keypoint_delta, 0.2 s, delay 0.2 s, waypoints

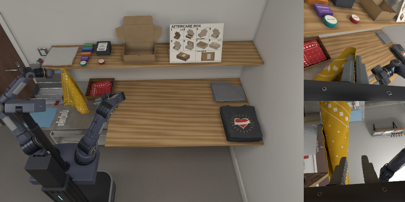R -490 1342 1176, -94 35 8, -8 0 -100, 26. L -703 1085 1260, 73 42 54, 68 -42 -60, 2. Base. Camera 2449, -2 75 66, 100 3 0

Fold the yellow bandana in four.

R508513497505507505502508505 L499501501498501502504498496 B500500500
